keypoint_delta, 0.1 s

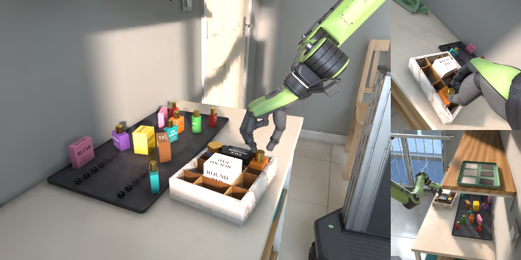R 148 304 585, -4 100 1, -99 -4 10, 21, tips 15 27 125, 24 64 126, 6 63 125, -10 43 56. Base. Camera 1189, -1 41 91, 100 1 0

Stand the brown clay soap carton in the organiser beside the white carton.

R499480500492500502501499502t500500500i500500500m500501500r500499505 B500500500
